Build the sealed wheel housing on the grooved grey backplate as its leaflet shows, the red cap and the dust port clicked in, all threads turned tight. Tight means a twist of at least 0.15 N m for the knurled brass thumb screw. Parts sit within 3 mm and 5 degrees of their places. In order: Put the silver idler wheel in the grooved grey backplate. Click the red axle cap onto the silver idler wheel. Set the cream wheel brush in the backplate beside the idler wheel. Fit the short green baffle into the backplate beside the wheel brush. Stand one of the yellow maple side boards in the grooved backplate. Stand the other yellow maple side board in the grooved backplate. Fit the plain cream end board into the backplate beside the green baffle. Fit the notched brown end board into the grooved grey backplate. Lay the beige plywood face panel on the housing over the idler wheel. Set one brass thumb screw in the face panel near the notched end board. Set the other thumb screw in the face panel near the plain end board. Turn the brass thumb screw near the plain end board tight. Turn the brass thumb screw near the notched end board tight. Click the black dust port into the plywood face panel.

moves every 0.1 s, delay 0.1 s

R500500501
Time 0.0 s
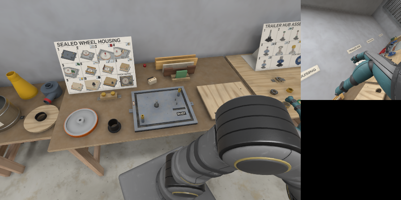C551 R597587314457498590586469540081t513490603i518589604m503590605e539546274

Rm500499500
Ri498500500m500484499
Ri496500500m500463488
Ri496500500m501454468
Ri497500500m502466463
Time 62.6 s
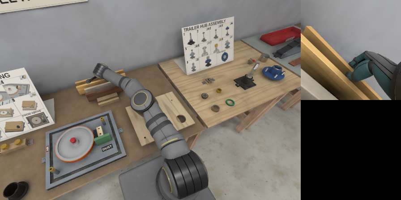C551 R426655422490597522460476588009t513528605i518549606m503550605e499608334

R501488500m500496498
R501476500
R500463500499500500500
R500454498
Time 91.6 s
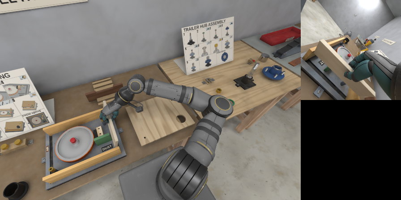C551 R459639334479598495412479457007t512529604i517549605m503549605e565611330

R501521504497500501500
R502525504498500503500
R504526503498500504500
R504523503e506521494
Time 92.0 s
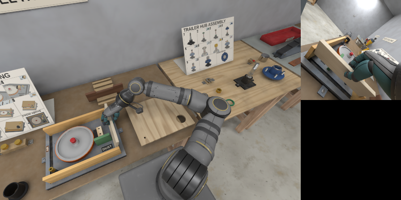C551 R459645335479597491412477458007t512529604i517549605m503549605e565614330

R503519502499500502500e505516495
R502515501
R501510501
R502506501
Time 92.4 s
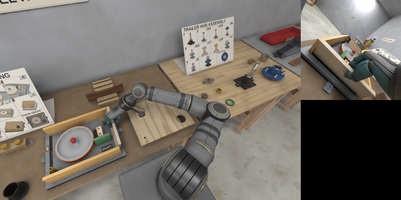C551 R460652336476597490413474458007t512529604i517549605m503549605e566619328

R503503502
R503501502501500498500
R502500501502500496500
R497501499504500491500
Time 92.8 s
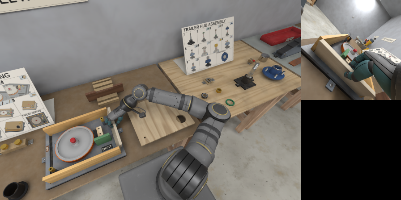C551 R461653336477597490413474458007t512529604i517549605m503549605e566620328

R493503497506500486500
R489504495508500483500
R487504495508500483500
R490503496506500487500
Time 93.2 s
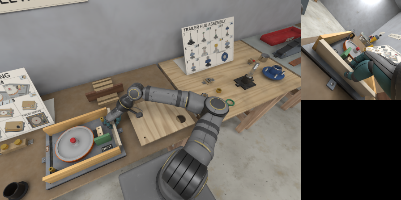C551 R460654335488599495411487457007t512529604i517549605m503549605e563612331

hold
hold
Rt501515495
hold
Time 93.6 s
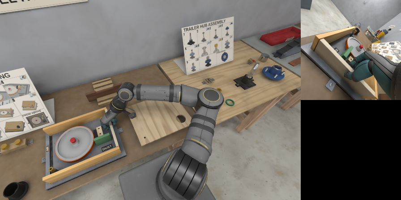C551 R457655335500600500410500457007t512529604i517549605m503548605e557605334

hold
Rt500508498i500496499m500496498
R501501500t500501500i500500501m500499500
Rt500499500i500501500m500501500
Rt500499500i500502500m500502500
Rt500498499i500502499m500502499
Rt500498500i500503500m500503500
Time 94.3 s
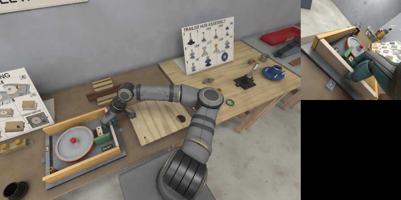C551 R458655334500600500410500457011t512527605i517550605m503550605e557605334

R500499501t500493500i500507500m500508500
Rt501494500
hold
R500498500500501500500i500502500
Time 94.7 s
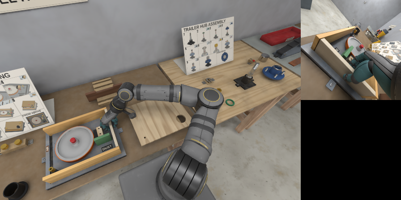C551 R458655335500600500410500457022t512522604i517556605m503557605e557605334

R500489501500504500500e501497499
R499478502500509500500
R498471507500515500500
R496470513500520500500
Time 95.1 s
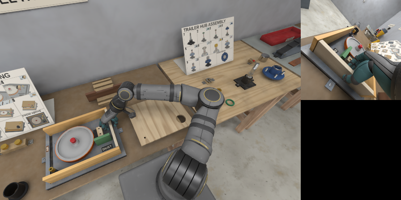C551 R457653335500600500408500460026t513520604i517558605m503558605e557605334

R494474519500523500500
R492479525500525500500
R491483529500526500500e495479497
R490487533500526500500e492479498
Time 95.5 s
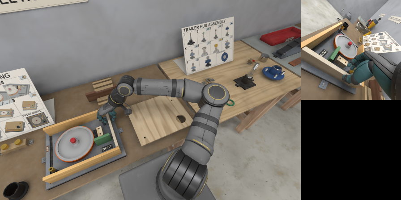C551 R456644339500600500402500481026t513520604i517558605m503559605e558597332

R489491536500526500500e489480499
R488493538500526500500e485479500
R487496540500526500500
R487497541501526500500
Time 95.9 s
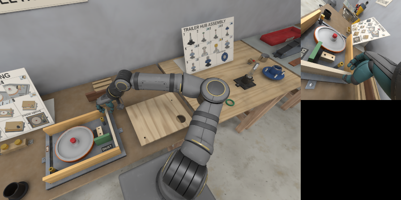C551 R453641350500600500400500509026t513520604i517558605m503559605e555590332

R487499543501526500500
R486500544501526500500
R486502545501526501500e472490504
R486503545501525501500
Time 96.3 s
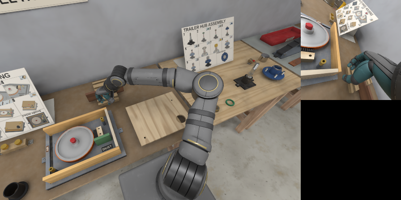C551 R448640363501600500407501537026t513520604i517558605m503559605e548584332

R486504544501525500500
R487504543500525500500
R487505542500526500500
R488507541501526500500e466503505
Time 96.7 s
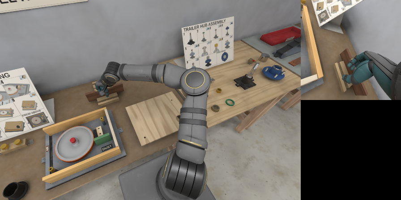C551 R444641376500600500420501560026t513520604i517558605m503559605e538582334

R488509538501526500500
R489512535501526500500
R491517530501525500500
R493519524501523500500
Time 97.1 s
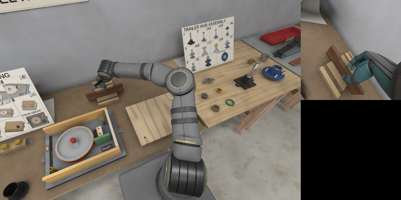C551 R440644389500600499440501580026t513520604i517558605m503559605e527584335

R496516515501517500500
hold
hold
hold
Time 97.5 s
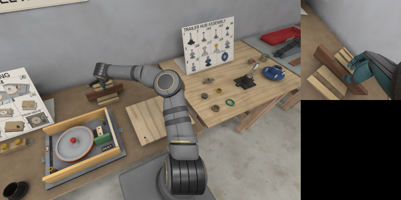C551 R438649395500600500458500591026t513520604i517558605m503559605e520586336

hold
hold
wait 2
R500509500
R500517501
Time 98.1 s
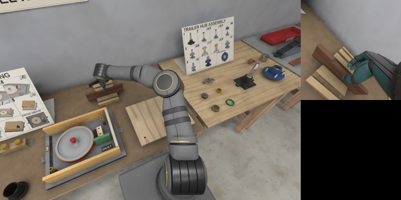C551 R438649395500600500458500591026t513520604i517558605m503559605e519586336

R500524501
R500523501
R500517500
hold
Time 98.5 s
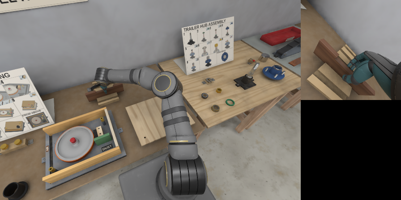C551 R438656395500600500458500591026t513520604i517558605m503559605e518588336

hold
hold
hold
Rt500502500i500498500m500498500
Rt500505500i500496500m500496500
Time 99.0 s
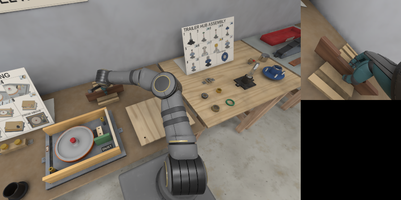C551 R438657395500600500458500591026t513520604i517558605m503558605e518589336

Rm500496500
Rt500504500i500496500m500496500
Rt500503500i500496500m500496500
Rt500503500i500496500m500496500
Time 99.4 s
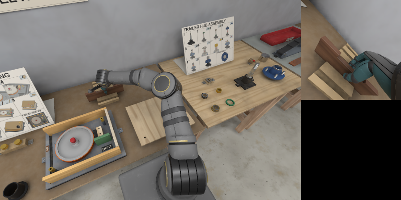C551 R438657395500600500458500591016t513525604i517553605m503554605e518589336

Rt500503500i500496500m500495500
Rt500504500i500495500m500495500
Rt499500500i500495500m500497500
Rt500503499i500499499m500499499
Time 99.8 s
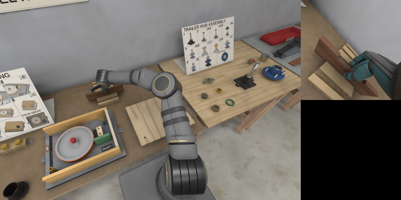C551 R438657395500600500458500591009t513527605i517549606m503549606e518589336

Rt501510497i500496498m501498499
Rt502516494i500493496m501497498
R501498500t501516495i500491497m500495498
R501488500t501515495i499490497e504498500
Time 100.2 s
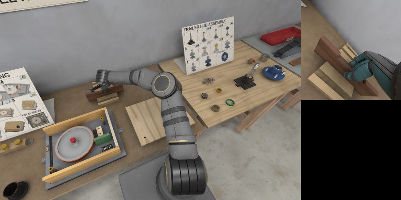C551 R438658395500600500458500591007t513529604i518549605m504549605e518589336

R500477499e505495499
R498467496499496500500i499490496m501494497e507492498
R495463489498490500500
R489464477497483500500
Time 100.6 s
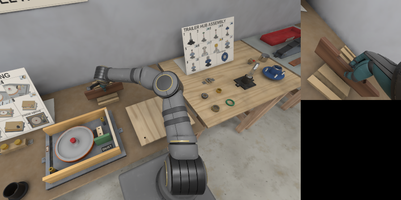C551 R438651394500600500457500590007t513529604i517549605m503549605e519588336

R483468465497479499500
R477473455497476499500
R473477448497475499500
R472481444496474499500
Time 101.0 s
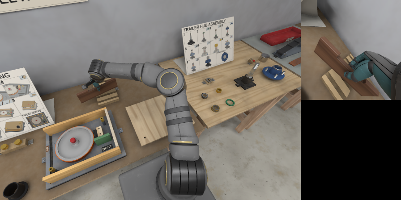C551 R432642384501600497438503579007t513529604i517548605m504549605e521584335

R471483442496474499500e495499499
R470484440496474498500e491502500
R469486439497474498500
R469486438497474498500
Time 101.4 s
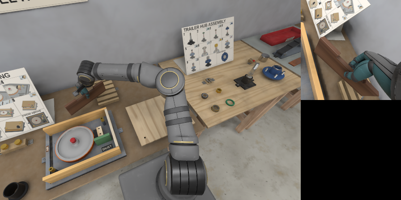C551 R423637366504600494419507559007t513529604i517548605m504549605e520583334

R469486438497474498500
R469486437497474497500
R469486437497474497500e470506495
R468487438497474497500e467508493
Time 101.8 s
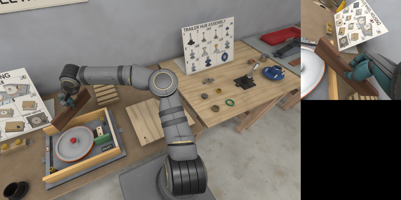C551 R414633346509599493407511534007t513529604i517548605m504549605e514583333

R469488438498474497500e464509491
R470489440498474497500
R471492441498474497500
R473496444498474497500
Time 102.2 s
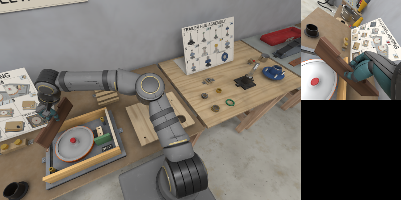C551 R404629327514599494401515507007t513529604i517548605m504549605e503585331

R474501448499474497500
R477507453499474497500
R480514459500474497500
R485522468500476497500
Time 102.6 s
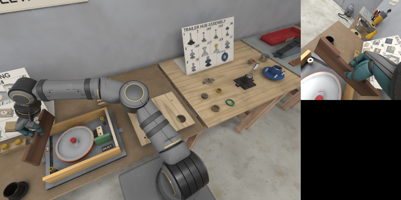C551 R396630311519598498404518479007t513529604i517548605m504549605e491588325

R490526478500480498500
R495521488500486498500
R498512495
Rt503515495m500495498
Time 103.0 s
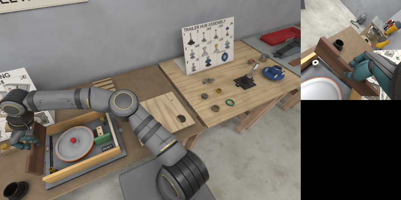C551 R393637304522598502411521459007t513529604i517548605m504549605e484593320

hold
hold
hold
hold
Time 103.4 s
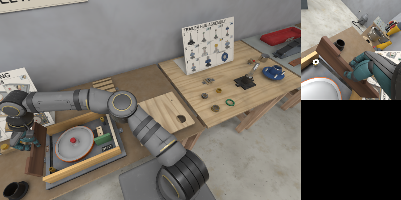C551 R393638304522597503412521458007t514529604i517549605m504549605e482594320

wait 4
R501499502498497500500t501514495
R500500502497495500500
R500503502497495500500
R500507501e498510501
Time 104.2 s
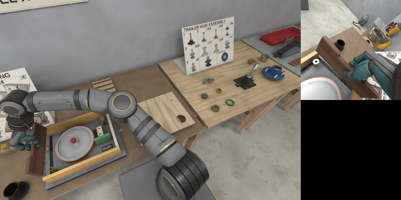C551 R393638304522597502413521456007t514529604i517549605m504549605e482595320

R500508501
R500508502
R500506503502500501500
R500505502504500502500
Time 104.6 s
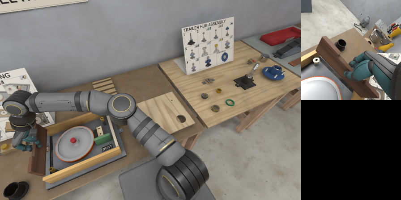C551 R393640305522598501414520453007t514529604i517549605m504549605e482598320

R501506501505500503500
R502509500505500503500
R501515499504500501500
R500520498503500499500
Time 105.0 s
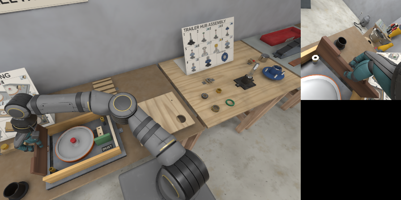C551 R392643305520598505413520454007t514529604i517549605m504549605e483597321

R498524497503500497500
R498525497503500496500
R498523498
R499519498501500498500
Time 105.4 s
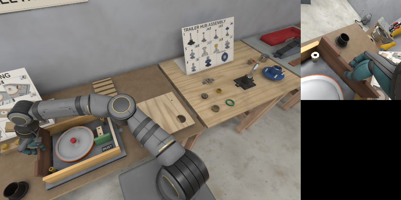C551 R392649305522597509414523455007t514529604i517549605m504549605e481599320

R499514500t500514495
R500510500
R498505499
R498502499
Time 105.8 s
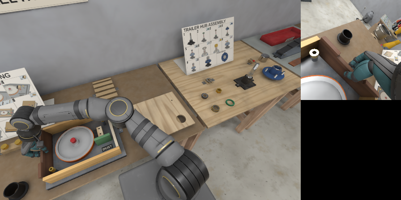C551 R391655304524597509414525455007t513529604i517549605m504549605e480601319

R497500499499500502500
R499500500498500504500
R503501502496500509500
R507503503494500514500e529509528
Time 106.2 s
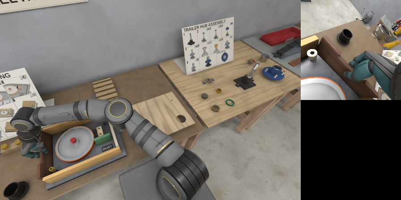C551 R391656304522597509414524455007t513529604i517549605m504549605e480602319

R511504505492500518500
R512504505492500518500
R510501504493500513500
hold
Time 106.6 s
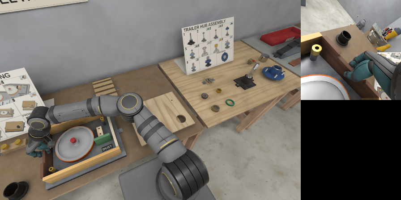C551 R392657305507600502411507454007t513529604i517549605m504549605e489605328

R503500501498499503500
hold
hold
hold
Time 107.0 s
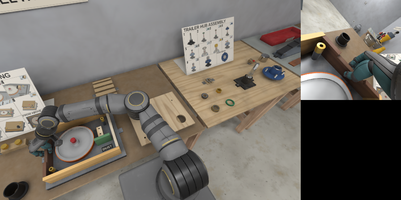C551 R393657305500600499412500453007t513529604i517549605m504549605e493606331

Rt500511496i500492497m500496498
R501499501t500504499i500497499m500499499
Rt500499500i500501500m500501500
Rt500499500i500501500m500501500
Rt500498500i500502500m500502500
Rt500498500i500502500m500503500
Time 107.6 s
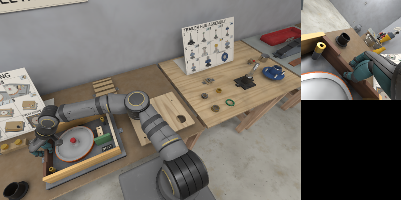C551 R393657305500600499412500453011t513527604i518551605m504550605e493606331

Rt500495500i500506500m500506500
Rt500494500i500507500m500507500
Ri500505500
Rt499499500i500501500m500501500
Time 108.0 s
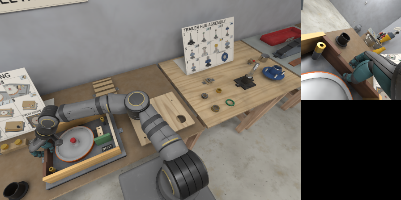C551 R393657305500600499412500453022t513522604i518557605m504557605e493606331

R501490500500501500500t499495500i500504500m500504500
R502476500501502499500m500504500
R510460503502504497500t500496500
R521449506503506494500e513468502
